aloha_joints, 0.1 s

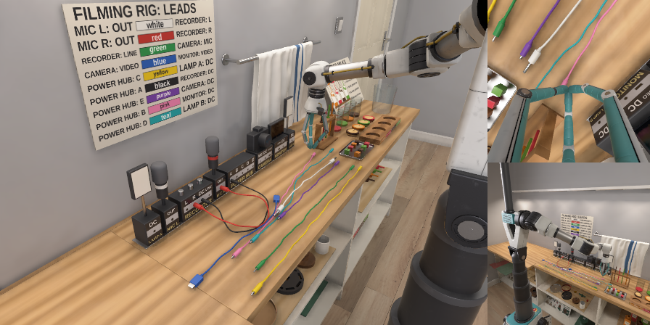R joints 42 59 -53 70 70 -76 -2, 534 -584 49, 0 0 -100, 99 14 0, 0, tips 0 -7 200, 5 3 201, -5 2 200. Torso joints 466. Base. Camera 48 555 600, 52 -72 -46, -81 -59 0
[0.726, 1.022, -0.926, 1.217, 1.223, -1.327, -0.037, 0.00, 0.000, -0.007, 0.200, 0.005, 0.003, 0.201, -0.005, 0.002, 0.200, 0.466, 0.000, 0.000, 0.000]

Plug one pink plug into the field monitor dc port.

[0.719, 0.993, -0.933, 1.169, 1.213, -1.299, -0.056, 0.00, 0.000, -0.001, 0.197, -0.005, -0.002, 0.197, 0.005, -0.003, 0.196, 0.466, 0.000, 0.000, 0.000]
